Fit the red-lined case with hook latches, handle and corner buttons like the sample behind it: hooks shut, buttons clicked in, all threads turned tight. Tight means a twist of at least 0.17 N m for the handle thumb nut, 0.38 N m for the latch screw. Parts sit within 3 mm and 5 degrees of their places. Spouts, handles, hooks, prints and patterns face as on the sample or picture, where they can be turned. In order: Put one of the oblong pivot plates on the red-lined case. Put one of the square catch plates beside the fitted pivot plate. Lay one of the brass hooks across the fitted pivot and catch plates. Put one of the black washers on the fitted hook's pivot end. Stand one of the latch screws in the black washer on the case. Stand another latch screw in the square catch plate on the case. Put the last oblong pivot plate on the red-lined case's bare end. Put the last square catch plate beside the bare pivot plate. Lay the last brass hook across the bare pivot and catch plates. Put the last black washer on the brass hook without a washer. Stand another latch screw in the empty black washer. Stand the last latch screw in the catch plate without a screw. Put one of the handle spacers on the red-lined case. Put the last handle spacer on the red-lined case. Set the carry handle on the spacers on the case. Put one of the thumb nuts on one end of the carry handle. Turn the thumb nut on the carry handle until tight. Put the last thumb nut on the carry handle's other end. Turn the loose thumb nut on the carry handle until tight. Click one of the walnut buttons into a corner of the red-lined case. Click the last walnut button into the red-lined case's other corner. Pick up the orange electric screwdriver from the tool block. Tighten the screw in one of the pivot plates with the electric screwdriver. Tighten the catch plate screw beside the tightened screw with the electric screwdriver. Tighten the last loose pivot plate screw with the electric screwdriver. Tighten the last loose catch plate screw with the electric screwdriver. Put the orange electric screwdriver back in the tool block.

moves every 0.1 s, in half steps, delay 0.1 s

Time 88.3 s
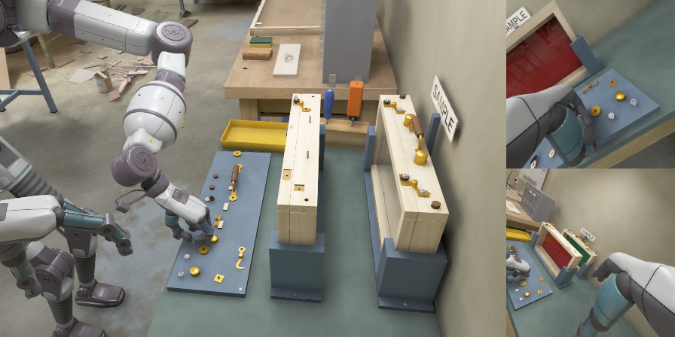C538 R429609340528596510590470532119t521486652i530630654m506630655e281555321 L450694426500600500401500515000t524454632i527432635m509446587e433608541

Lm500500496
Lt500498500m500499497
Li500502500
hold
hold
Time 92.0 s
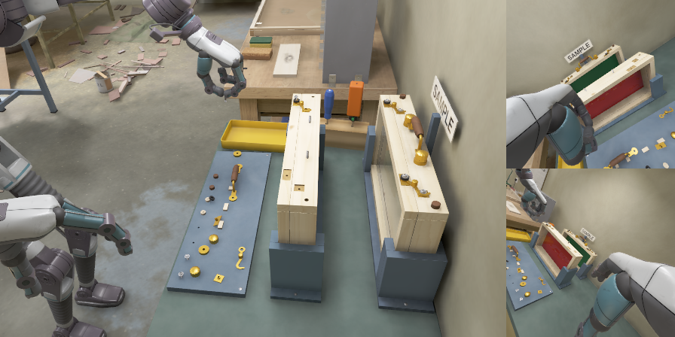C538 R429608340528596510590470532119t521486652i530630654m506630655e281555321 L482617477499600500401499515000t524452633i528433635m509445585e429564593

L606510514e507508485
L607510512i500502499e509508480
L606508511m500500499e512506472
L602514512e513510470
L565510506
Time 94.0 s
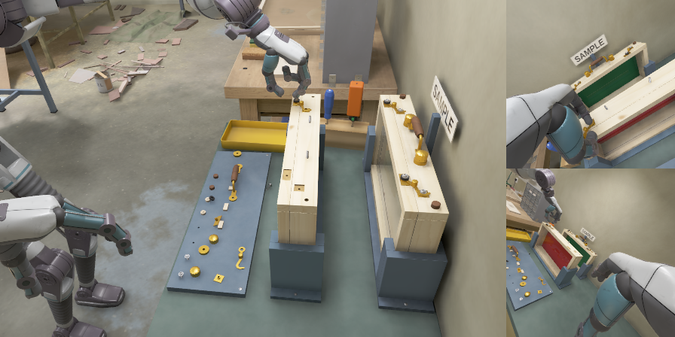C538 R429609340528596510590470532119t521486652i530630654m506630655e281555321 L516620482500600500401500515050t521488654i521389656m509445590e433566586

Lt500535501
Lt501517497i501489497
Lt500508498
Li500497499
hold
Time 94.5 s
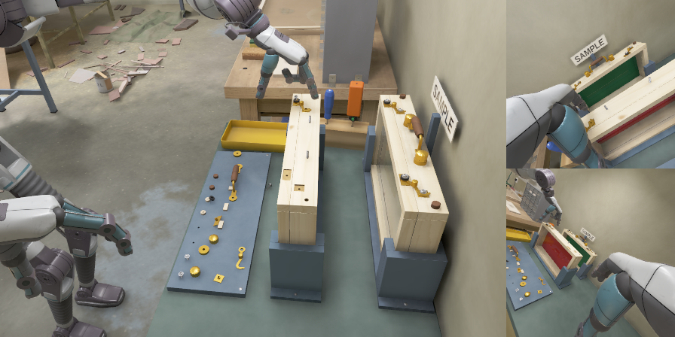C538 R429609340528596510590470532119t521486652i530630654m506630655e281555321 L516620482500600500401500515085t522514652i522370653m509446593e433566586

hold
hold
L480498503500508500500t500495501i500508502
L456496507500516500500t500491501i500511502
L432494514501524499500t500489501i500513501
L416494515501532499500t500489500i500511500e471496562
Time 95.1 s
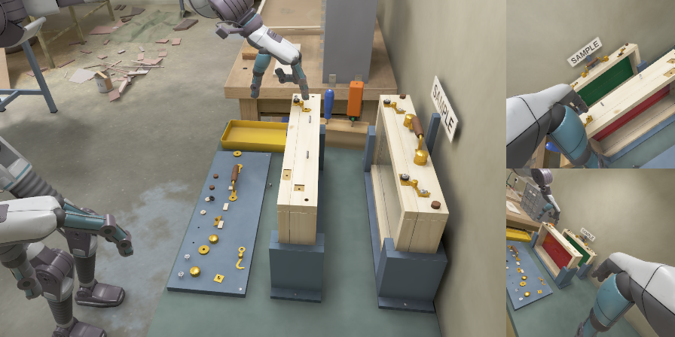C538 R430609340528595510590470532119t521486652i530630654m506630655e281555321 L505619483501600501404501529068t522503653i522384655m509446593e430567593

L415502513500536500500t500489500i500510500e470498561
L425512512501536501500t500489500i500510500e471504553
L439530509501536501500t500489500i500511500e476514544
L453542507501536501500t500489500i500511500
L465560504500536503500t500489500i500511500
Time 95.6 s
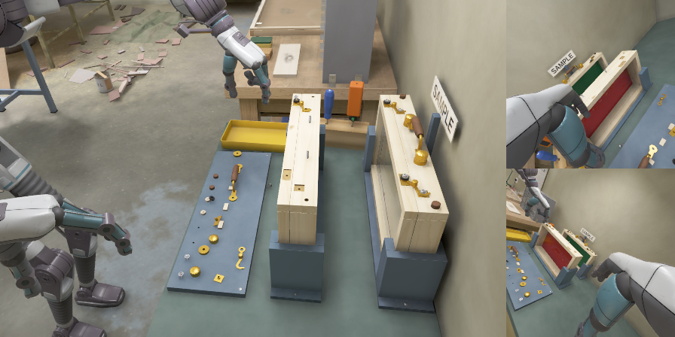C538 R429609340528596510590470532119t521486652i530630654m506630655e281555321 L489625485503600502417501556045t522488653i522399655m509446593e423569606

L477568503500536500500t499489500i500511500
L490584501500536500500t500490500i501511500e491534508
L500592500500536500500t500491500i501511500e497534500
L506596497500536500500t500491500i501511500e501536493
L509600497501536501500t500491500i501511500
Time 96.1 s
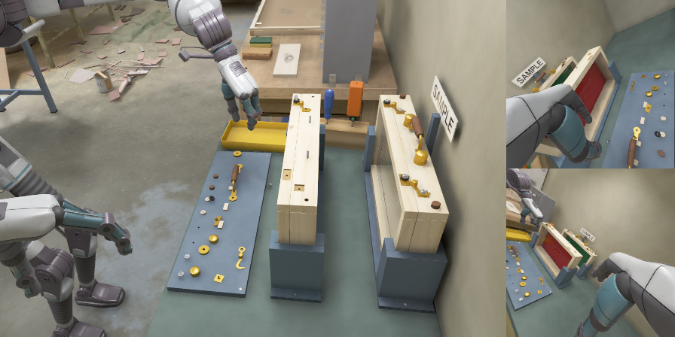C538 R429609340528596510590470532119t521486652i530630654m506630655e281555321 L487649485504600502443501582019t521472653i523418655m509446593e421578608

L518590496500536500500t500490500i501505500
L521592496500536500500t500490500i501504500
L531586495501534499500t500498499i500504499m500500499
L541582493500534497500t500501500i500501500m499500500e516544453
L550580491500534497500t500499500
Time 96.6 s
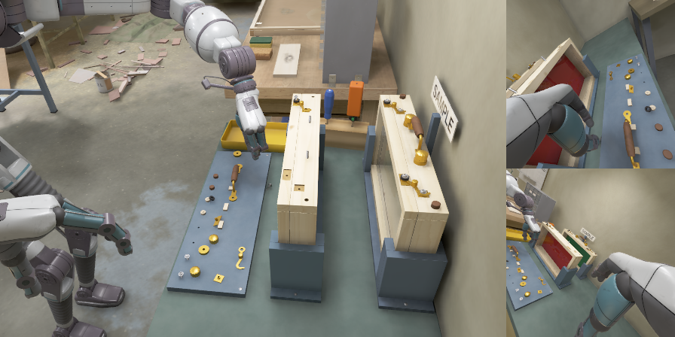C538 R429608340528596510590470532119t521486652i530630654m506630655e281555321 L494670484505600501469500595008t522464653i524424654m509446593e424590599

L552580491501532499500t500499500i500499500
L538572493501524499500t500495499i500504499m500500497
L521554496500514497500t500498500i500500501m501500500
L508536500i500499500
L503522500t500497499i500502499m500500498e503506492
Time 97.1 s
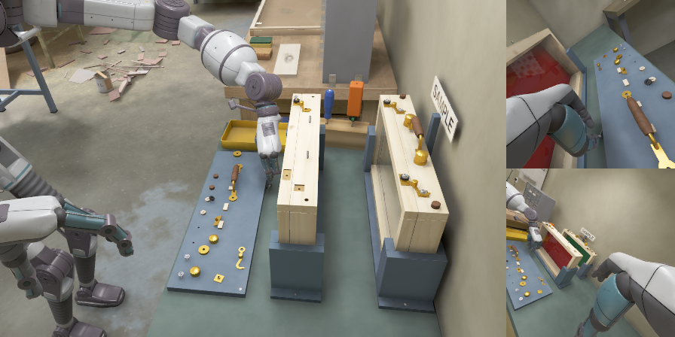C538 R430609340528596510590470532119t521486652i530630654m506630655e281555321 L503688483506600501487500599005t522461653i524424655m509446593e426602587

L500510500t500499500i500499500m500500501
hold
Lm500500502
hold
hold
L500504500
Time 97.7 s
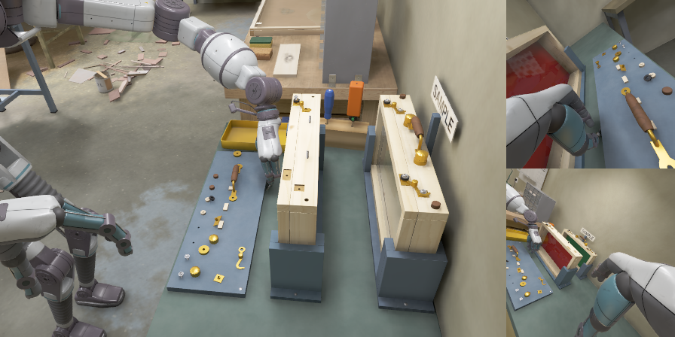C538 R429609340528596510590470532119t521486652i530630654m506630655e281555321 L503689483506600501487500599005t522460653i524423655m509446593e427602587

L501508499500498500500
L503510500500496500500
L503510500
L503510500500498500500
L501510499
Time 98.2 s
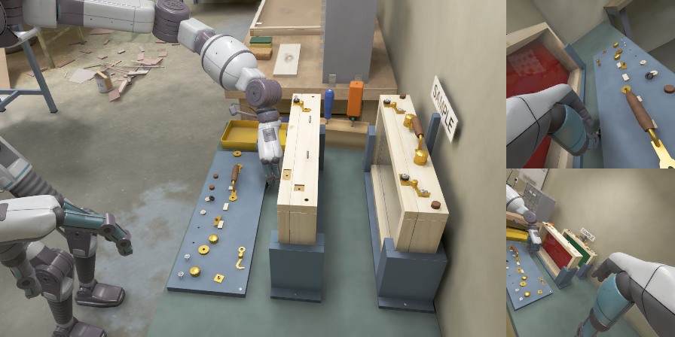C538 R429609340528596510590470532119t521486652i530630654m506630655e281555321 L503691483506600501485500599005t522460653i524423655m509446593e427603586

L500508500
L500510500
L501510501
L500510500
L500510500
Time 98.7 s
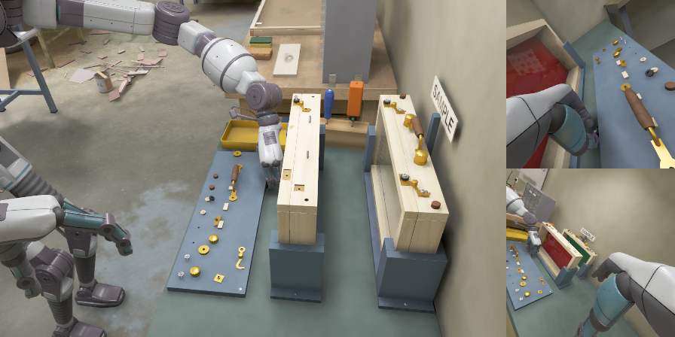C538 R429609340528596510590470532119t521486652i530630654m506630655e281555321 L503694483506600501485500599005t522460653i524423655m509446593e426605585

L500510500
L499510501
L500500500
hold
L500500500
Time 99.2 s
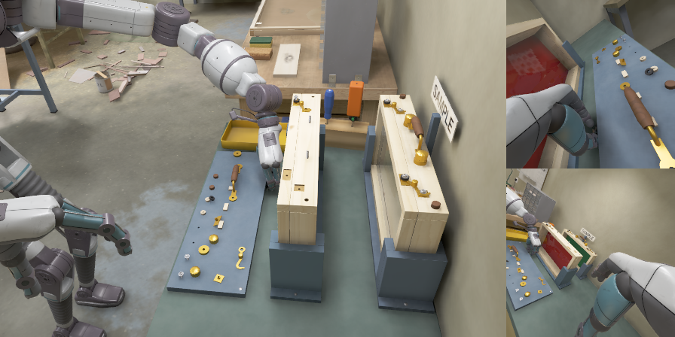C538 R429609340528596510590470532119t521486652i530630654m506630655e281555321 L504694482506600501485500599005t522460653i524424655m509446593e426605585

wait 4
L499504501
L499506501
L500500500
hold
hold
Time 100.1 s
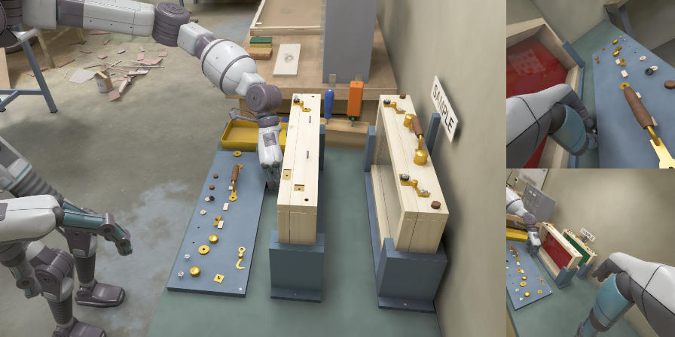C538 R429609340528596510590470532119t521486652i530630654m506630655e281555321 L503694483506600501485500599005t522460653i524423655m509446593e426605585

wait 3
Li500501500
L501498501t500496500i500504500
Li500505500
Lt500496500i501505500
Lt500497500i501505500
Lt500497500i501505500
